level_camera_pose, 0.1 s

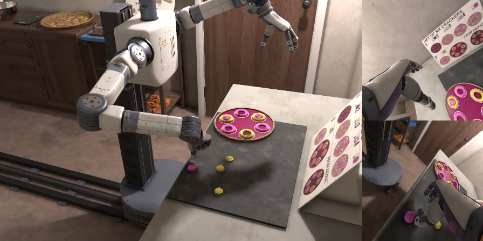R 9 851 1061, 1 100 0, 28 0 96, 26, tips 16 19 106, 16 75 108, 6 44 74, -10 40 66, -22 39 59. L 339 538 1306, 0 100 0, -93 0 38, 96, tips 15 12 123, 21 -106 124, 4 -106 125, -13 -107 122, -28 -104 102. Base. Camera 894, -3 54 84, 100 6 0
R502713515501600500528500596026t500500500i500500500m500500500r500500500l500500500 L585635576500600500407500538096t500500500i500500500m500500500r500500500l500500500 B500500500

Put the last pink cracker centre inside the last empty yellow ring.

R499715508501600500523500597026t500501500
